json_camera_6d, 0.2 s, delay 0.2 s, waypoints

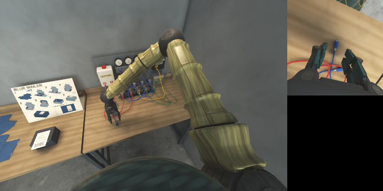R -229 186 806, 4 77 64, -92 28 -28, 54. Base. Head -17 44. Camera 759, 0 -72 -69
{"arm": {"position": [-0.229, 0.186, 0.806], "rotation": [0.392, 0.577, -0.716, -0.919, 0.278, -0.280], "gripper": 0.054}, "base": [0.000, 0.000, 0.000], "head": [-0.295, 0.767]}

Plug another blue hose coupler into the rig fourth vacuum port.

{"arm": {"position": [-0.229, 0.194, 0.814], "rotation": [0.390, 0.581, -0.714, -0.920, 0.273, -0.280], "gripper": 0.054}, "base": [0.000, 0.000, 0.001], "head": [-0.294, 0.767]}
